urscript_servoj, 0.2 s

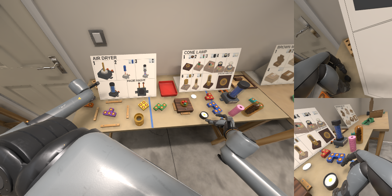R joints 8 65 -47 124 -4 -51 139, 534 -186 54, 42 57 -71, 74 -67 -10, 43, tips 17 6 123, 27 87 125, 6 44 75, -13 41 67. L joints -42 55 17 117 22 -67 84, 327 610 22, 6 -5 -100, -31 -95 3, 13, tips 17 -26 124, 25 -67 125, 6 -44 75, -13 -41 67. Torso joints 699. Base. Head 28 52. Camera 116 36 587, 54 29 -79, 48 -88 0
servoj([0.1357, 1.1280, -0.8232, 2.1688, -0.0758, -0.8913, 2.4183]) # right
rq_move(140) # right
set_thumb([0.017, 0.006, 0.123]) # right
set_index([0.027, 0.087, 0.125]) # right
set_middle([0.006, 0.044, 0.075]) # right
set_ring([-0.013, 0.041, 0.067]) # right
servoj([-0.7319, 0.9577, 0.3015, 2.0360, 0.3849, -1.1726, 1.4700]) # left
rq_move(221) # left
set_thumb([0.017, -0.026, 0.124]) # left
set_index([0.025, -0.067, 0.125]) # left
set_middle([0.006, -0.044, 0.075]) # left
set_ring([-0.013, -0.041, 0.067]) # left
set_torso([0.699])
set_base([0.000, 0.000, 0.0000])
set_head([0.4960, 0.9047])

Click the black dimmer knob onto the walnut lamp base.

rq_move(141) # right
set_ring([-0.013, 0.040, 0.067]) # right
servoj([-0.7211, 0.9539, 0.2858, 2.0243, 0.3740, -1.1655, 1.4748]) # left
rq_move(220) # left
set_thumb([0.017, -0.025, 0.124]) # left
set_base([0.000, 0.000, -0.0004])
